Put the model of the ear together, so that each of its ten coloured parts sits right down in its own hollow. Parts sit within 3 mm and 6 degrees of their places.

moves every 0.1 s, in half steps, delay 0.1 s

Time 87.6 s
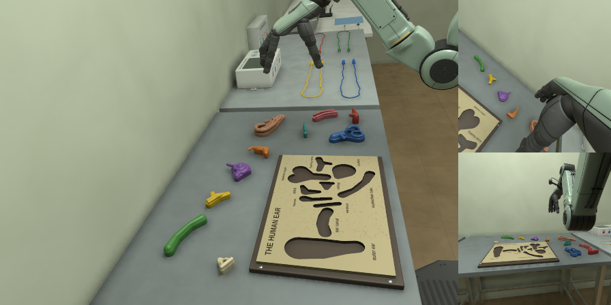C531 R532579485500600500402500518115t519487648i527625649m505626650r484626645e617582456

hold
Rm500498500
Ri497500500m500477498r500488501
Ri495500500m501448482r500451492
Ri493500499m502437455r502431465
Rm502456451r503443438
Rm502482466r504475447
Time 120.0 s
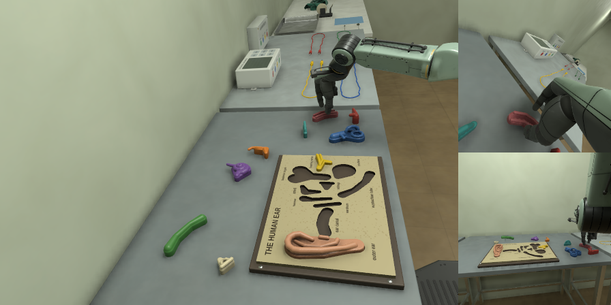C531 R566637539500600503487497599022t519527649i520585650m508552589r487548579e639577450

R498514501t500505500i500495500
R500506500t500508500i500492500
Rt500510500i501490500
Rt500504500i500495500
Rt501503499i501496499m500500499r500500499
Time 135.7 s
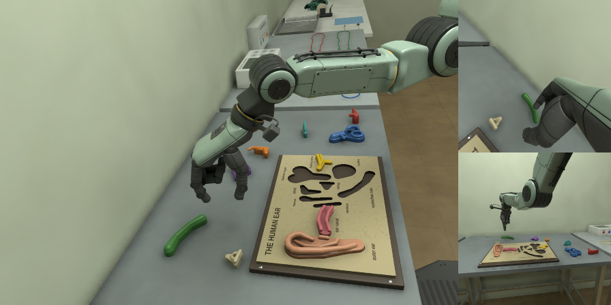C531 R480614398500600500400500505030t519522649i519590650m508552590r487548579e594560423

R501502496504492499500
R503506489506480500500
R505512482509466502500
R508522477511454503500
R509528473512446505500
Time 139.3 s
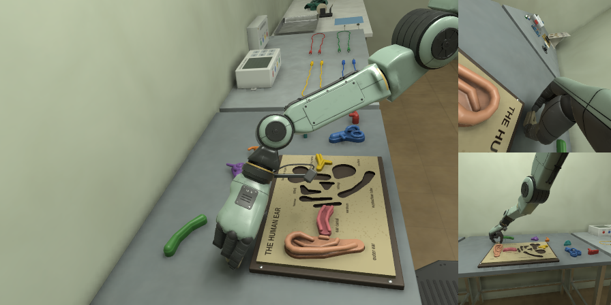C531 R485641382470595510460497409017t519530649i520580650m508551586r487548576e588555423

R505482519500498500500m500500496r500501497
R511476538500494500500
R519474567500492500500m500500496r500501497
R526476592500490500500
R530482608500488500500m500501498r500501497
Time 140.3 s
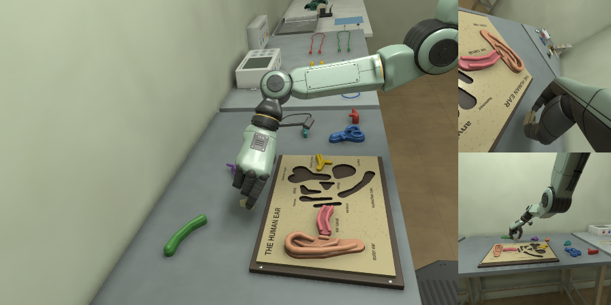C531 R496634421468595505475496403017t520530648i520581650m508554576r487552568e601565442

R530516612501488498500
R527522604501488498500
R522524585501490498500
R516520564502492499500
R510514537
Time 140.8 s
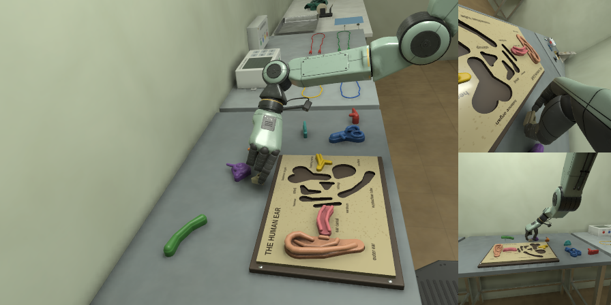C531 R504639450468595501486496401018t520530648i520581650m508554576r487552568e600563454

R505510517
R500506506
hold
hold
hold
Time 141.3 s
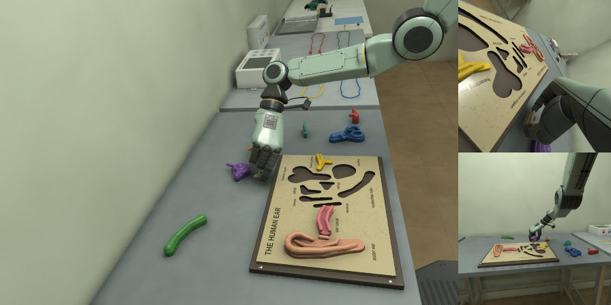C531 R505641455468595501488497401018t520530648i520581650m508554576r487552568e599562457

R502502499t500504499i500496499
Rt501500500i500499500
Rt500499500i500501500
R500496500
R500490500t500499500i500501500
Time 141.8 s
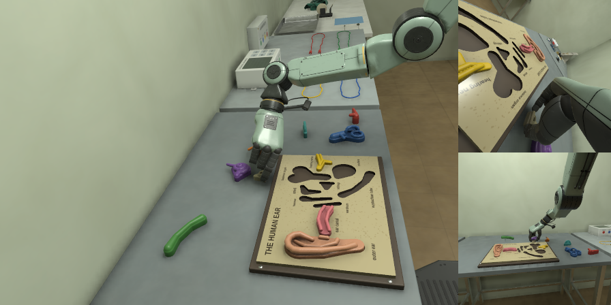C531 R505641455468595501488497401020t520529649i520582650m508554576r487552568e599562457

R500480500500502500500t500501500i500499500
R499468498499510498500t500497500i500503500
R499460498499520498500t500494500i500507500m500499504r500498504
R499468498499536496500t500493500i500508500m500500507r500497507
R499482498498550494500t500496500m500500507r500497508
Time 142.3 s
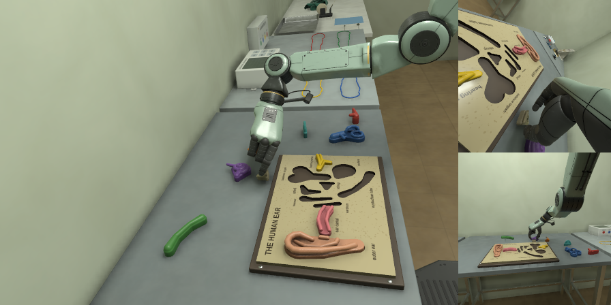C531 R505635455469595503480497402024t520526649i520586650m508553577r487551569e603565455

R497494497496558495500m499500507r500499506
R497498497497562497500m499499506r500500504
R498500499497562497500i499500500r500500503
R498500499497560497500m500500502
R498500499497558497500m500500501
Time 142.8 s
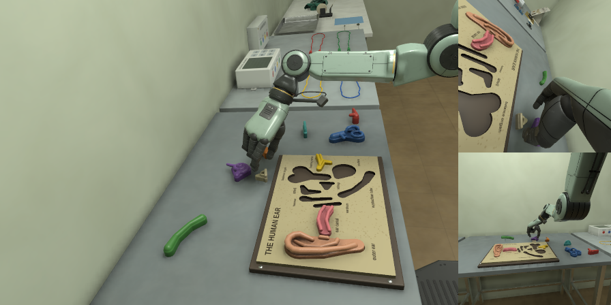C531 R505632455480597514432497427031t520522649i520591650m508552588r487549579e616572448

R498500499496556499500
R498500499496554499500m500500501
R498500499496552499500
R498500499496550499500
R498500499496550499500
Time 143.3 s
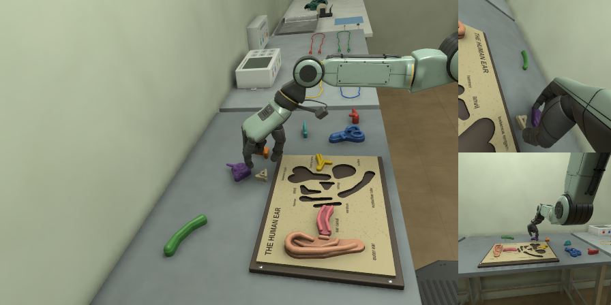C531 R505632455491598518404497473031t520522649i519591650m508552589r487548579e622574443

R498500501496550499500
R498500501496552499500
R498498501496552501500
R500500500494552502500
R500500500494554502500
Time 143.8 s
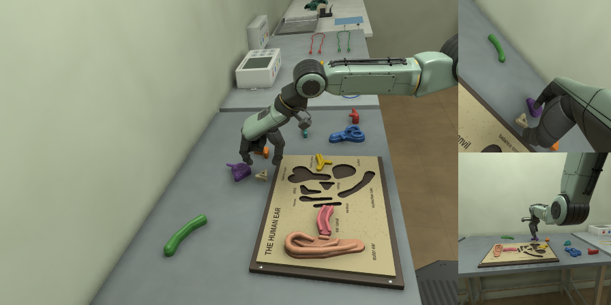C531 R505632455500599515402497521031t520522649i519591650m508552589r487548579e621574439

R498500501494558502500
R498500501495560504500
R498500501497562503500
R498500501497562503500
R500500500495562504500
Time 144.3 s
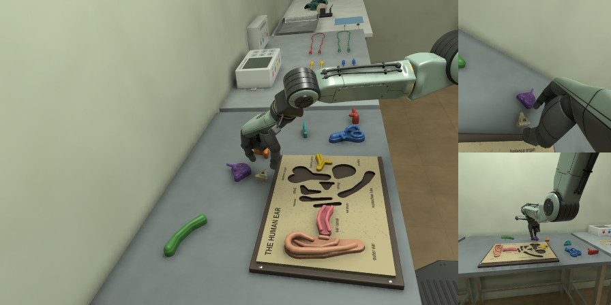C531 R505632455504600508429497570031t520522649i519591650m508552589r487548579e613571436

R501500502495564505500
R500500500497564505500
R500500500499562504500
R500498500499556504500
R500498500499546504500
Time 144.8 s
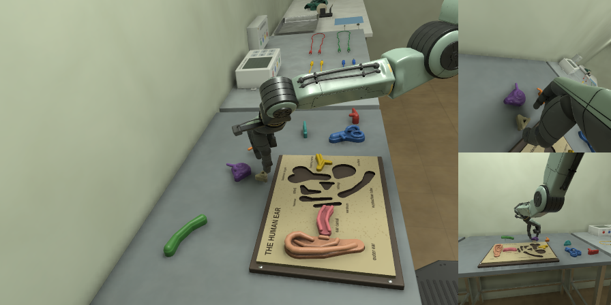C531 R505632455502600503476497597031t520522649i519591650m508552589r487548579e598563432

R500502500499534502500
R500508500500520500500
R501514502500510500500
R500514500
R500508500
